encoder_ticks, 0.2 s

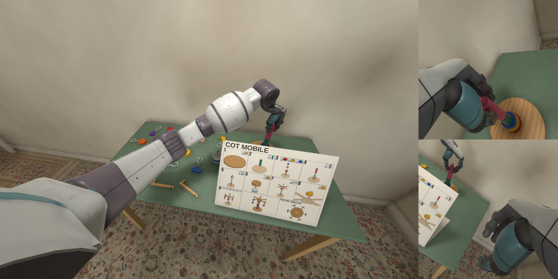R joints 73 84 -29 120 86 -69 12, 617 -409 362, 0 0 -100, 92 39 0, 38, tips 21 29 153, 34 87 154, 9 87 154. L joints 86 22 -45 84 43 -77 15, 898 52 189, 1 1 -100, -90 43 0, 19, tips 21 -38 153, 34 -78 155, 9 -78 154. Torso joints 409. Base. Head 30 42. Camera 218 41 647, 64 37 -67, 50 -87 0
2884,3000,1724,3417,3032,1258,2189,38,21,29,153,34,87,154,9,87,154,3024,2302,1541,3001,2534,1173,2214,19,21,-38,153,34,-78,155,9,-78,154,409,0,0,2048,2390,2527

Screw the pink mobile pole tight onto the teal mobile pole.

2883,3001,1723,3416,3033,1259,2188,38,21,29,153,34,87,154,9,87,154,3050,2303,1549,2920,2736,1199,1888,5,23,-49,150,33,-72,153,9,-75,152,409,0,0,2048,2390,2527
